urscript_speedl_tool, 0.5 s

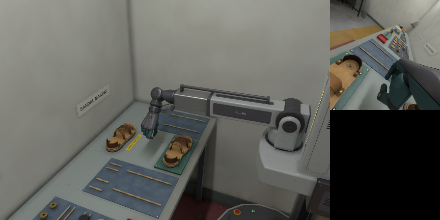R -68 838 1126, 0 100 0, -41 0 -91, 0, tips 18 34 104, 19 62 104, 6 37 87, -9 32 78, -18 33 70. Base. Camera 1758, 0 51 86, 100 0 0

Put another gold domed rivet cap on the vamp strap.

speedl(in_tool([-0.109, -0.186, 0.005, 0.00, 0.00, 0.42]), a=5)
rq_move(255)
set_thumb([0.000, 0.000, 0.000])
set_index([0.000, 0.000, 0.000])
set_middle([0.000, 0.000, 0.000])
set_ring([0.000, 0.000, 0.000])
set_little([0.000, 0.000, 0.000])
set_base([0.000, 0.000, 0.000])
